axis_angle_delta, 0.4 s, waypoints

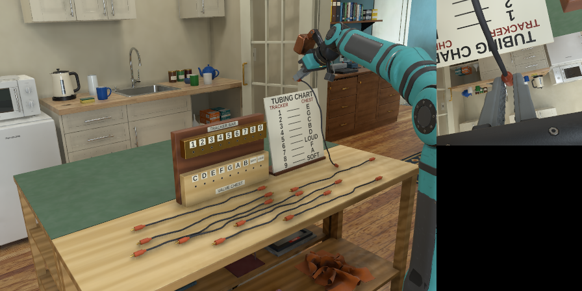R 125 -707 377, 37 -71 -59, 89 46 -1, 11. Base. Camera 610 638 568, -13 -95 -30, -99 14 -4

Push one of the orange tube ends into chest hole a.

position: 9.4 9.9 -11.3; rotation: 0.90 0.43 0.09 4.1; gripper: 0.0
base: 0.0 0.0 0.0
